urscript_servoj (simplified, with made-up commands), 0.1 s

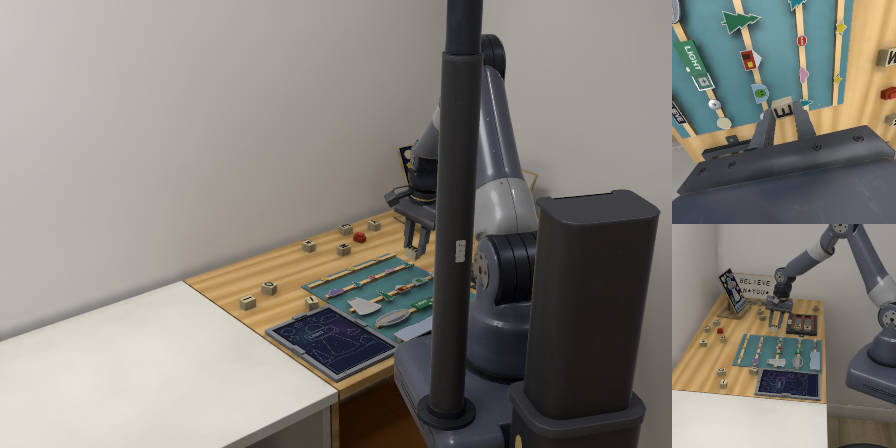R joints 1 45 86 7 41 49, 559 8 86, 13 8 -99, 81 56 15, 28. Torso joints 516. Base. Camera -1013 522 844, 90 -19 -39, -21 -98 -1
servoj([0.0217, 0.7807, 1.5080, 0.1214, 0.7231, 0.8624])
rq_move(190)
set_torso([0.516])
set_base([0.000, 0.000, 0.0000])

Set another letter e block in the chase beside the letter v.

servoj([0.1522, 0.7719, 1.5280, 0.1652, 0.7040, 0.7427])
rq_move(209)
set_base([0.000, 0.000, -0.0001])
